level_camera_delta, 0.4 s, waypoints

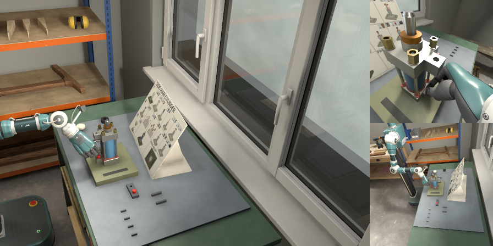R -321 1041 1281, 37 88 32, 66 -1 -75, 0, tips 15 41 125, 17 50 125, 7 44 65, -10 42 58, -22 41 52. Base. Camera 1920, 3 56 83, 100 -6 0

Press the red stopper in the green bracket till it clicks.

R497512499499500502501t502524490i504478490m500500499r500500499l501500500 B500500500
